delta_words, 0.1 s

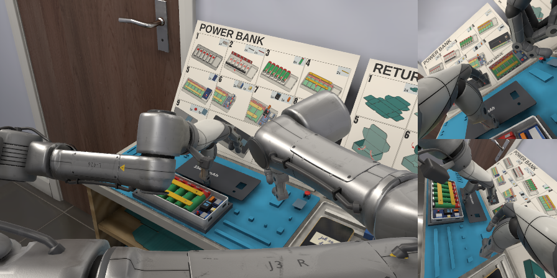R 121 522 655, 0 100 0, -16 0 99, 9, tips 17 33 122, 18 69 123, 7 47 80, -11 43 71. L 27 554 781, 20 94 27, -55 34 -76, 89, tips 10 2 134, 25 -103 136, 7 -104 135, -11 -43 72. Base. Camera 604, 0 53 85, 100 0 0

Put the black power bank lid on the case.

R right 0 open 1t500499501i500500500m500500500r500500499 L right 2 down 1 away 3 tipaway 0 close 1t500499500m500500500r500500500 B500500500
